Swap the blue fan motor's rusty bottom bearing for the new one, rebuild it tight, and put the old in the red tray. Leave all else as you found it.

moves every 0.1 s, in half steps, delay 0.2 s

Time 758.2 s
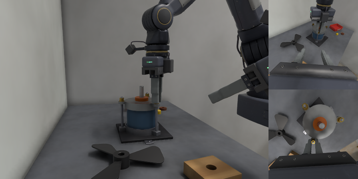C509 R515531392500600500548500588012e571422415 L544521357435553555565500576056e627441283

R501498502500510500500
hold
hold
R501498502500506500511
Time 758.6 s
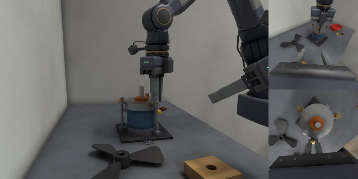C509 R515531392500600500556500583012e571422414 L544521357435553555565500576056e627441283

hold
hold
hold
hold
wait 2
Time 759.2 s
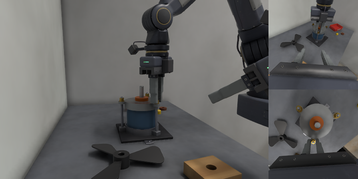C509 R515531392500600500557500582023e571422414 L544521357435553555565500576056e627441283

hold
R501474497500496500527
R496452491500488500500
R479462463501478502500
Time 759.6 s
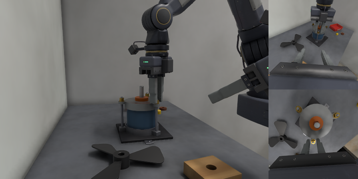C509 R515529391501600500557500582037e572421415 L544521357435553555565500576056e627441283

R461486432500470500500
R452498417500466500500
R449500415500466500500
R448500414500466500500
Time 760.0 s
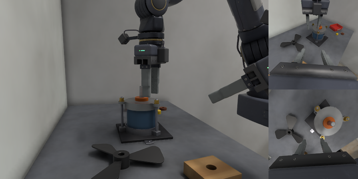C509 R508524379500600500539500592050e568426409 L544521357435553555565500576056e627441283

R450504417498466501500
R454520422498460501500
R458538431498456501500
R471560450498460501500
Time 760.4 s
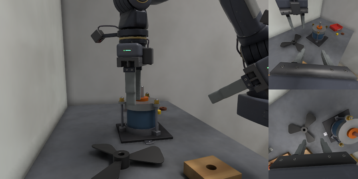C509 R497526360501600500512500599050e559439399 L544521357435553555565500576056e627441283

R484570474499468503500
R494558492499478503500
R499540498498484501500
R503530501500490500500
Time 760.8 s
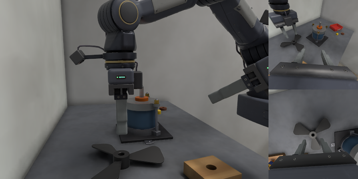C509 R492540353500600500487500599050e552452394 L544521357435553555565500576056e627441283

R503524501500492500500
R503514501
hold
hold
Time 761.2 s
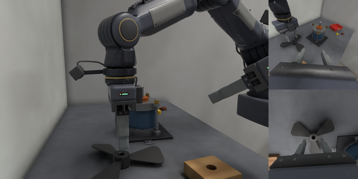C509 R492546352501600500480500598050e551455393 L544521357435553555565500576056e627441283

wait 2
R501512502
R499526503
R499526503
R501518502
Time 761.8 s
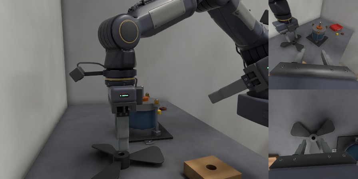C509 R492548353501600500480500598050e550456393 L544521357435553555565500576056e627441283

R501516502
R501514502
R501508502499500503500
hold
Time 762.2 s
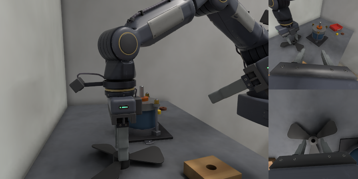C509 R492552353501600500480500598050e549458392 L544521357435553555565500576056e627441283

hold
hold
R501498502500500500460
R503498501500500500460
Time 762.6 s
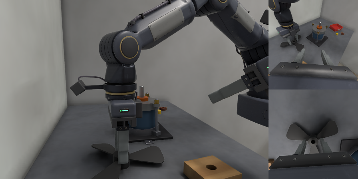C509 R492553353500600500480500598050e550458392 L544521357435553555565500576056e627441283

R503498501500500500460
hold
R501498502500500500460
R501498502500500500464
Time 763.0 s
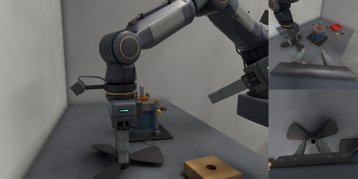C509 R492553353500600500480500598036e550458392 L544521357435553555565500576056e627441283

hold
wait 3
R501470502
R501440502
R503414501
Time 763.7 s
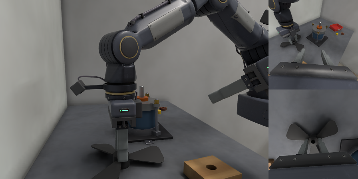C509 R492552353500600500480500598035e550457393 L544521357435553555565500576056e627441283

R503400501
R503394501
R501392502
R504394509
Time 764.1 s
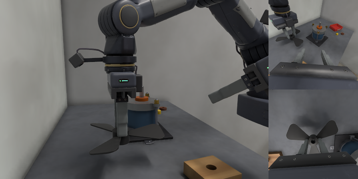C509 R492533353500600500480500598035e554448396 L544521357435553555565500576056e627441283

R509402525
R516434556
R523466586
R528488601
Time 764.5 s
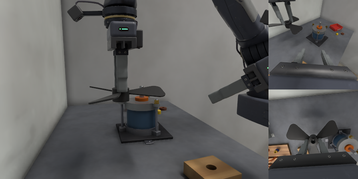C509 R493512356499600500480500598035e558438402 L544521357435553555565500576056e627441283

R530496605
R530500605
R529498603
R526498598
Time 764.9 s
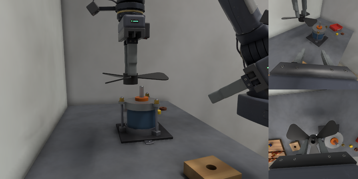C509 R498510378500600499480501598035e565426417 L544521357435553555565500576056e627441283

R526498591
R520502570
R515506548
R508512527
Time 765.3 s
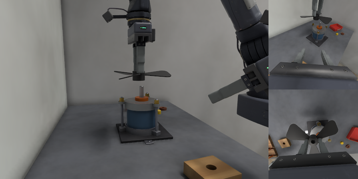C509 R504510399500600499480501598035e571420429 L544521357435553555565500576056e627441283

R504516509
R503512503
R503504501
hold
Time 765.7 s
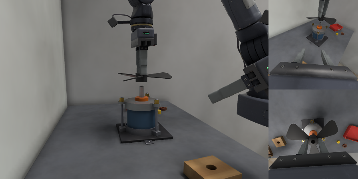C509 R505513404500600500480500598035e571420430 L544521357435553555565500576056e627441283

hold
R502500499
R502504499
R502508499
R500510500
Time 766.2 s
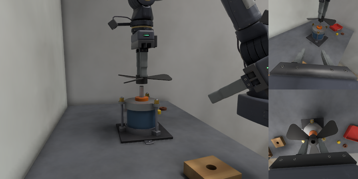C509 R505514404500600500480500598035e570420430 L544521357435553555565500576056e627441283

R500510500
R503510501
R503510501e497504488
R503514501
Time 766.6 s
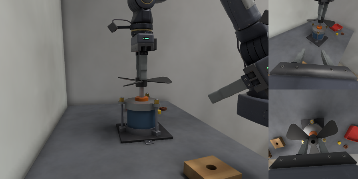C509 R505516404500600500480500598035e569420430 L544521357435553555565500576056e627441283

R503518501
R503518501
R503520501
R503522501
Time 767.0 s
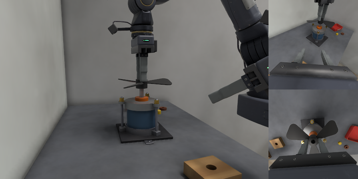C509 R505517404500600500480500598035e569421428 L545521357435553555565500576056e627441283

R503522501
R503522501
R503524501
R503524501
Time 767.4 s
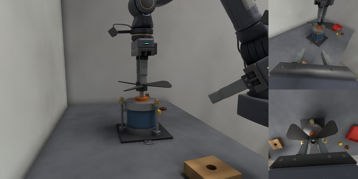C509 R505519404500600500480500598035e568421428 L545521357435553555565500576056e627441283

R503524501
R503522501
R503522501
R503522501
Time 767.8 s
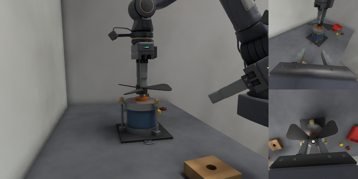C509 R505522404500600500480500598035e567422427 L545521357435553555565500576056e627441283

R503522501
R503524501
R503522501
R501498502
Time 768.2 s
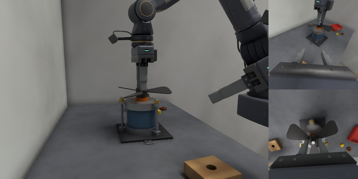C509 R505524404500600500480500598035e567423427 L545521357435553555565500576056e627441283

hold
hold
hold
hold
